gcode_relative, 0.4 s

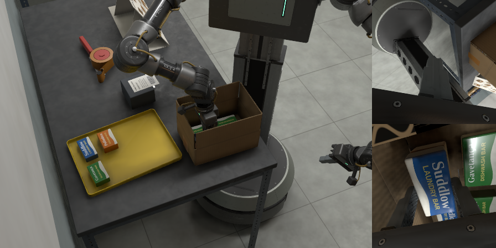R 370 -109 96, 12 15 -98, -79 -59 -18, 50. L 367 319 83, -27 -64 -72, 7 -76 65, 0. Base. Camera 1387 128 1397, -61 -19 -77, -28 96 -2

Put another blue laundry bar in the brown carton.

T1 G91 G1 X0.0 Y-0.1 Z-13.8 A-0.1 B-0.3 C0.2 S64.6
